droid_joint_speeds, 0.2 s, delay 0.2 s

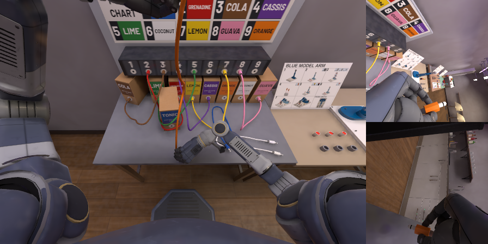R joints 56 34 -94 98 92 -76 -133, 320 27 869, 26 69 -68, -90 43 9, 5, tips 14 31 124, 16 58 126, 7 44 68, -10 40 60, -21 40 54. L joints 38 91 -38 100 118 -57 108, 375 -21 1440, -40 -90 19, -80 44 41, 6, tips 16 -31 124, 16 -58 125, 7 -46 62, -10 -44 55, -22 -42 50. Torso joints 598. Base. Head 0 55. Camera 105 0 1448, 57 0 -82, 0 -100 0

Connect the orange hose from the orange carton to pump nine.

[-0.88, 0.82, 0.57, 0.16, -0.06, -0.24, 2.06, 1.00, 0.000, 0.000, 0.000, 0.000, 0.000, 0.000, 0.000, 0.000, -0.007, 0.000, 0.000, 0.000, 0.000, 0.002, -0.005, 0.42, 0.12, -0.10, 0.26, 0.04, -0.13, 0.22, 1.00, 0.000, 0.000, 0.000, 0.000, 0.000, 0.000, 0.000, 0.000, 0.000, 0.000, 0.000, 0.000, 0.000, 0.000, 0.000, -0.004, 0.000, 0.000, 0.00, 0.00, 0.00]
